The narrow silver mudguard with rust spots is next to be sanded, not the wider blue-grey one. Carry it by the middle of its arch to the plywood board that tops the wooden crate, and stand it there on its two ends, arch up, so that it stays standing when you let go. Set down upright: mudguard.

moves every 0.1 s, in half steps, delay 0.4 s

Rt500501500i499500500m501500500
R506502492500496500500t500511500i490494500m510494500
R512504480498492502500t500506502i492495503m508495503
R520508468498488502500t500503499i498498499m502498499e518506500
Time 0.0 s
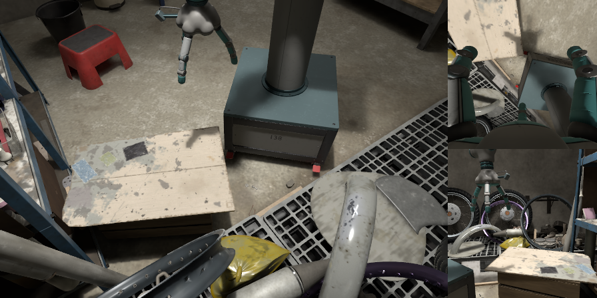C551 R478631447496600502547500588184t500394679i591553679m409553679e511457456

R524508464496486504500t500501499i498499499m502499499e526508504
R526508464496484504500t500501499i499500498m501500498e530510506
R526508462496484502500t500503500i498499499m502499499e530512504
R536512452494480502500t500506502i493496502m507496502
R546516438492474504500t500514502i482490503m518490503
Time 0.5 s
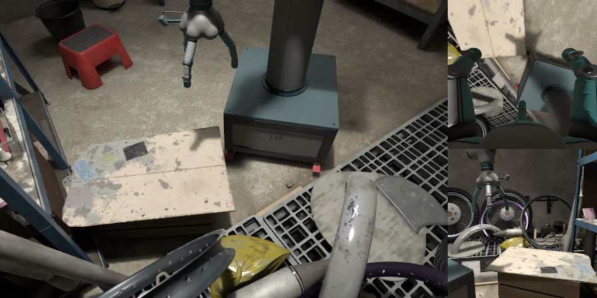C551 R482632441495600501540501592174t500402679i584548680m416548680e515459455

R554516428492470504500t500501500i497498501m503498501
R562514422492466504500t500496498i506504498m494504498
R568514420492464504500
R570512420492464502500
R570510422492464502500
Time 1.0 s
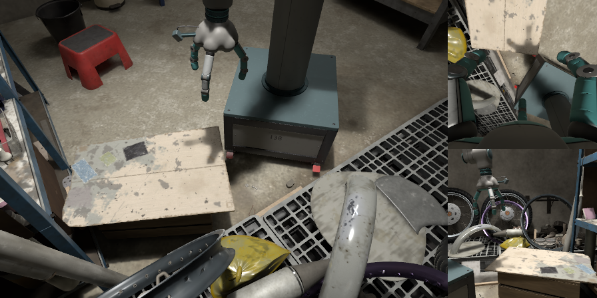C551 R492635426491599494519507598148t500412681i571541681m429541681e527464454

R572508422490464502500i501500500m499500500e538522498
R576508424490464500500
R578506426490464500500
R578506428492464500500
R578504428492464500500
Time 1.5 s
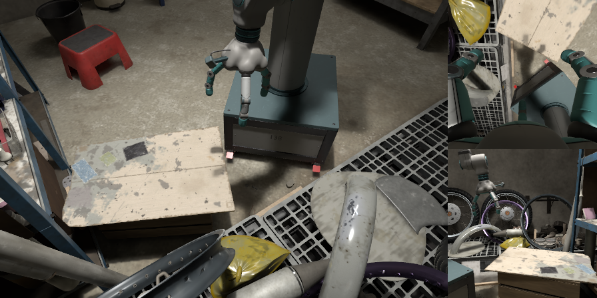C551 R511638403491598485485514598168t500406679i581547679m419547679e541471453

R580506428492464500500
R582508432492464498500
R584510432492464498500
R584514434492464498500
R582520436494466498500
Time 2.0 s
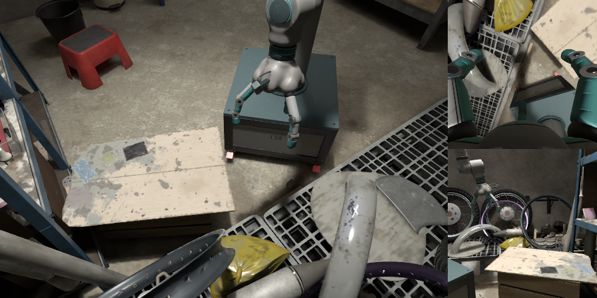C551 R533640383496597476453520586169t500405679i582547679m418547679e551476448

R582526436494468498500
R582532438494468498500
R580538440494468498500
R576540444494472498500
R568542450496476498500
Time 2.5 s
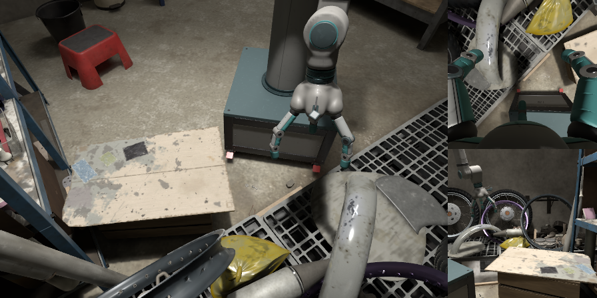C551 R557645365506595471428524565169t500405679i582547679m418547679e559483439

R556540456496480498500
R540534466496484498500
R524522478498490498500
R508508490
hold
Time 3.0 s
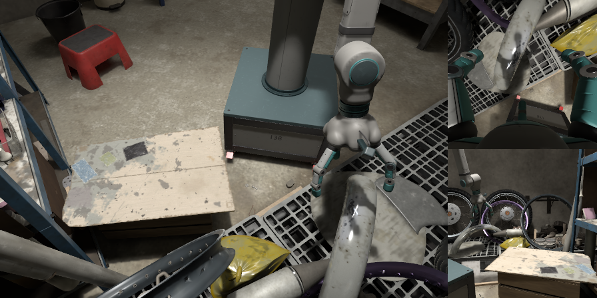C551 R577656351514594470414526544169t500405679i582547679m419547679e566497429

hold
hold
hold
hold
R500498498
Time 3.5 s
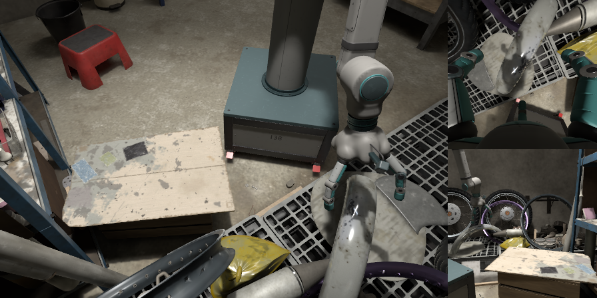C551 R580659348516594470413527540169t500405679i582547679m419547679e567500427

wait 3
R500506498
R500512496
R502524494
R504534490
R506546486
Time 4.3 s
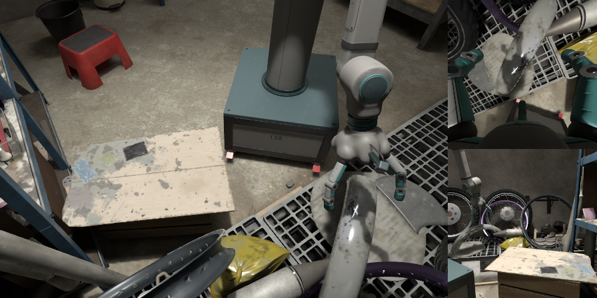C551 R580659348516594470413528540169t500405679i582547679m419547679e566501427

R508554482
R508564480
R510568478498502500500e496580498
R510564478e492580502
R508558478t500503500i498499500m502499500e490574500
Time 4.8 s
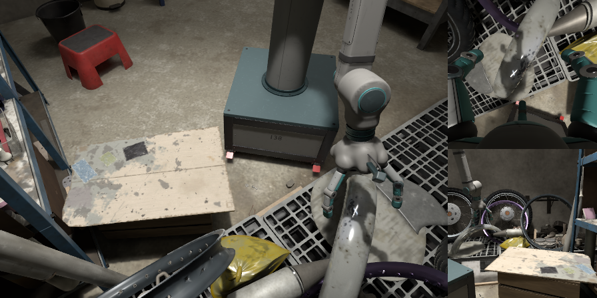C551 R581668345516594470413527541169t500405679i582547679m419547679e567511424

R508550478t500513500i490494500m510494500e490566498
R508546482i490494500m510494500e490562502
R506534484t500509500i490494500m510494500
R502526488t500504500i490494500m510494500
R502514490t500503500i490494500m510494500
